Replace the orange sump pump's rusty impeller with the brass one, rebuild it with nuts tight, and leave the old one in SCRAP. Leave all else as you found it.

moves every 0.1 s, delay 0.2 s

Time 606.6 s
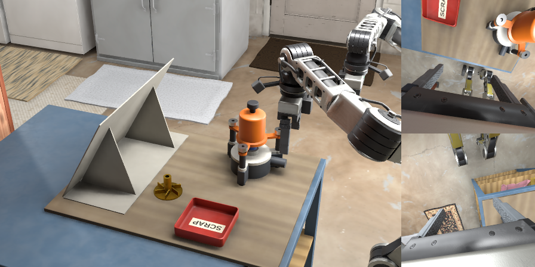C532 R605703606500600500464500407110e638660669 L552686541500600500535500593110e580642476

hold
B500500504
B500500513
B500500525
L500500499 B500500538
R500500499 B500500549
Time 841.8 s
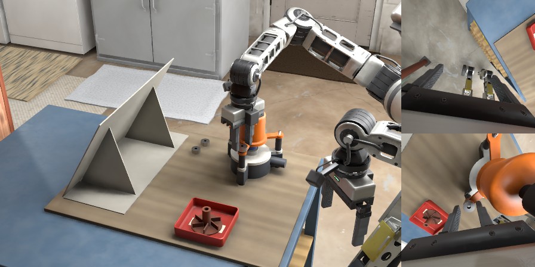C532 R524706568500600501578500563037e564645627 L566686463500600500470500595110e629642430

R457509518500455500500
R457518526500452500500
R462518532500452500500
R468518539500451501500e496515503
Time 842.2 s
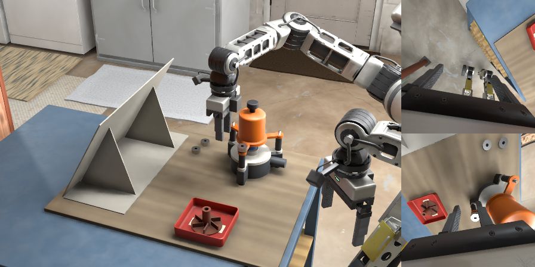C532 R509702573500600500536500593037e561648623 L566686463500600500470500595110e629642430

R474520544500451501500e499514508
R482522545500453501500
R489526543500457500500
R495533537500464500500
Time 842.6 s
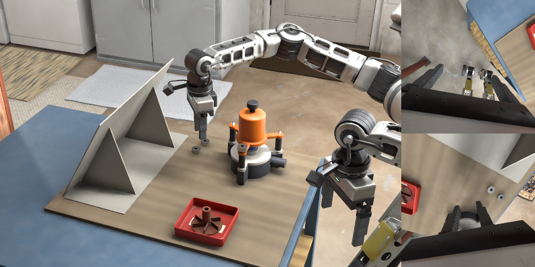C532 R495710589500600500465500594037e559655624 L566686463500600500470500595110e629642430

R498538529500471500500
R500534518500482501500
R500525507500492501500
R500514502
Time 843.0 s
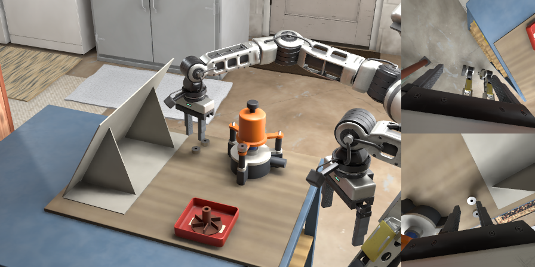C532 R492724606501600500421501562037e560663630 L566686463500600500470500595110e629642430

R500506500
R500502500
R500501500
hold
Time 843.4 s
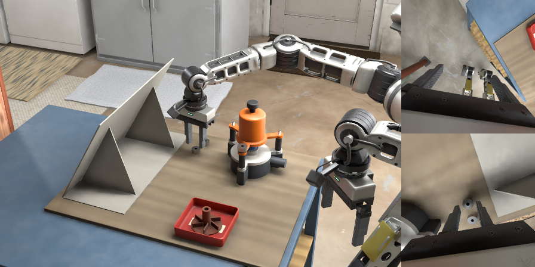C532 R492731608500600500417500556037e560667632 L566686463500600500470500595110e629642430

hold
R500507499
R500514499
R500514500
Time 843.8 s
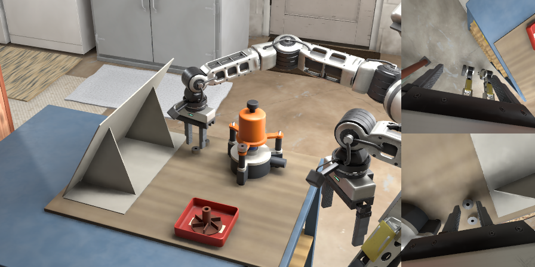C532 R492731608500600500417500556037e560667632 L566686463500600500470500595110e629642430

R500509500
hold
hold
R500500500
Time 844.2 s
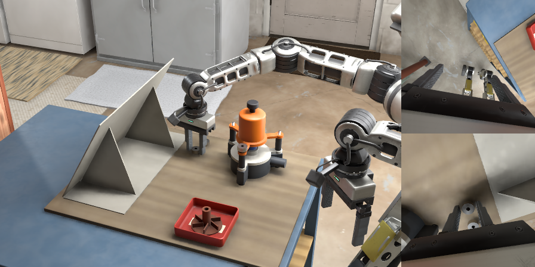C532 R493737607500600500417500556037e560669632 L566686463500600500470500595110e629642430

hold
R500500500500500500463
hold
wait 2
R500499500
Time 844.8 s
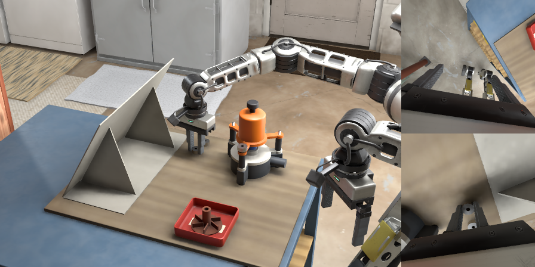C532 R492737607500600500417500556025e560669632 L566686463500600500470500595110e629642430

R500494500
R501486500500497500500
R507475499500482500500
R513467498500466500500e509484512
R517463497500456500500e510484513
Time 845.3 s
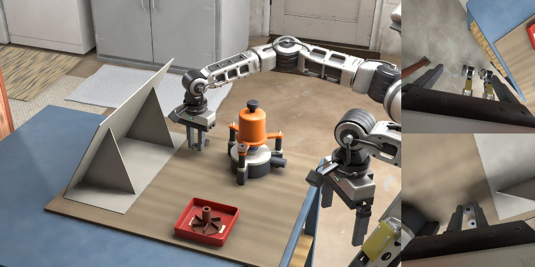C532 R493732607500600500414500551025e560668632 L566686463500600500470500595110e629642430

R519463497500452499500e512485513
R520464497500451499500
R520464496500451499500
R519464497500451500500
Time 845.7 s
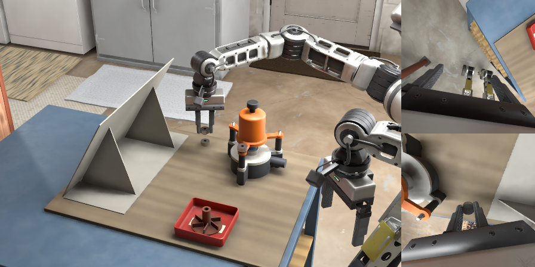C532 R501716606500600500401500487025e565661638 L566686463500600500470500595110e629642430

R519465497500451500500
R519472497500450500500
R519482496500450499500
R519493496500451499500e508498508
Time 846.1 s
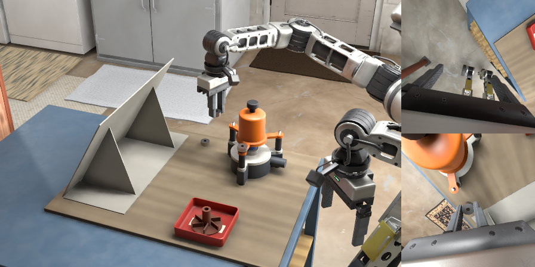C532 R509701604499600500436499423025e569658642 L566686463500600500470500595110e629642430

R519501497500451500500
R517510497500455500500
R514517498500463500500
R508515499500478500500
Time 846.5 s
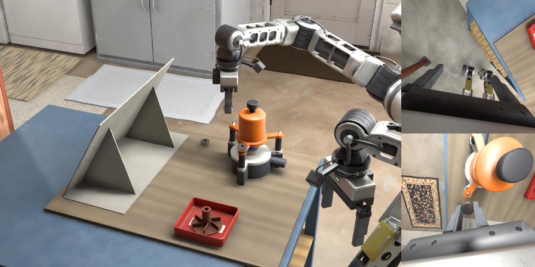C532 R517699603500600500505500400025e573657646 L566686463500600500470500595110e629642430

R503509499500492499500
R500504500
R500502500
hold
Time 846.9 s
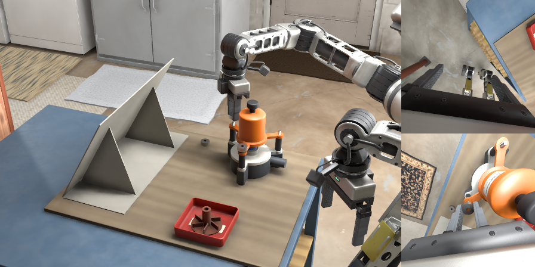C532 R520704602501600500532500405025e574661649 L566686463500600500470500595110e629642430

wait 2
R499502500
R499504500
R499505500
R500506500
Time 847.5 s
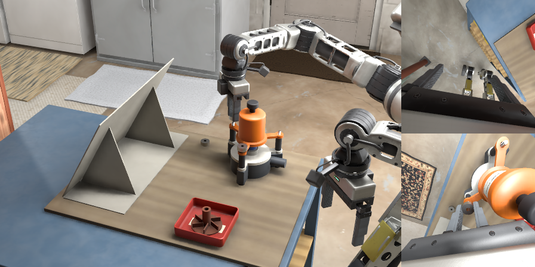C532 R520705602501600500532500405025e574661649 L566686463500600500470500595110e629642430

R500507500
R500506500
R500503500
R500501500
